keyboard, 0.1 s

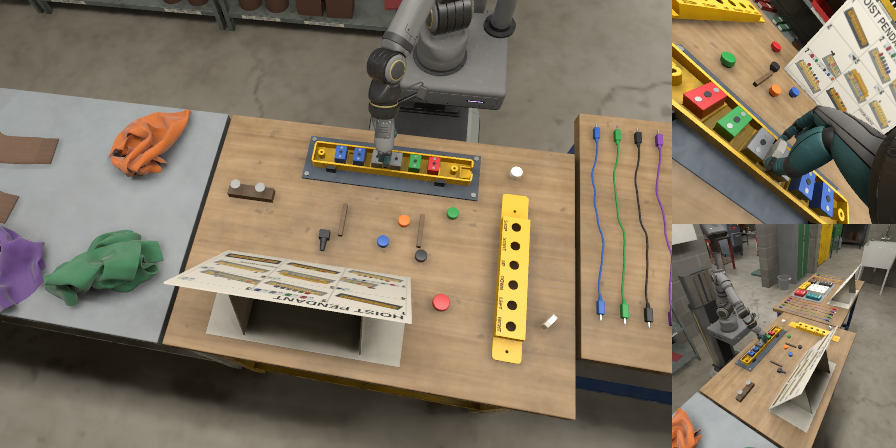R 55 979 571, 6 100 5, -19 6 -98, 15, tips 13 19 104, 13 57 105, 5 38 53. Base. Camera 1035, -6 92 38, 100 7 0

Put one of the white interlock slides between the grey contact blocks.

> d1 f2 x15
